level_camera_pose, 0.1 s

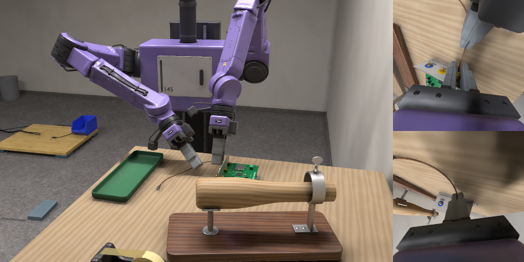R -3 481 1014, 55 64 -53, 31 44 84, 2. L 56 464 999, -11 91 -39, 24 41 88, 15. Camera 511, 0 35 94, 100 1 0
R499620504555564447531544584002 L514616500489591461524541588015

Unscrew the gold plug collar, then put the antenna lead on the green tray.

R499620504555564447531544584003 L514616500490593464525537589015
